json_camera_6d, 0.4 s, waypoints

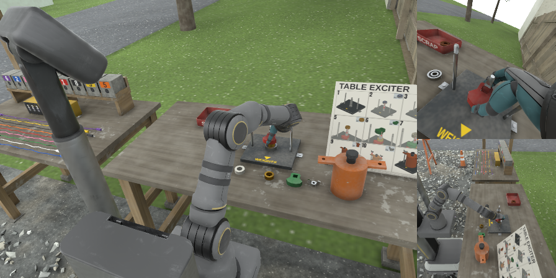R 241 -8 1122, -26 70 67, 41 -55 73, 49, tips 13 8 104, 20 70 105, 5 70 105. Base. Camera 1532, -13 -83 -54
{"arm": {"position": [0.241, -0.008, 1.122], "rotation": [-0.873, -0.465, 0.146, 0.413, -0.546, 0.729], "gripper": 0.049, "thumb": [0.013, 0.008, 0.104], "index": [0.020, 0.070, 0.105], "middle": [0.005, 0.070, 0.105]}, "base": [0.000, 0.000, 0.000]}

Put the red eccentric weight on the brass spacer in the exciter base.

{"arm": {"position": [0.243, 0.006, 1.131], "rotation": [-0.866, -0.476, 0.151, 0.423, -0.538, 0.730], "gripper": 0.036, "thumb": [0.015, 0.034, 0.100], "index": [0.019, 0.057, 0.104], "middle": [0.005, 0.058, 0.102]}, "base": [0.000, 0.000, 0.000]}
